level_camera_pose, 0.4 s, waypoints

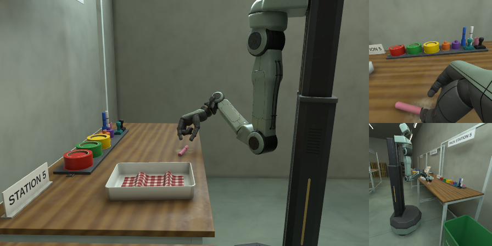R 11 344 1228, -18 76 -62, -96 0 28, 17, tips 19 30 149, 20 81 150, 8 52 89, -13 48 80. Base. Camera 1246, 0 22 98, 100 -1 0
R503586557482576438404500528017t500500500i500500500m500500500r500500500 B500500500

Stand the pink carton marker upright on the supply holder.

R503596557482576438404500529003t500511500i501490500r500501500
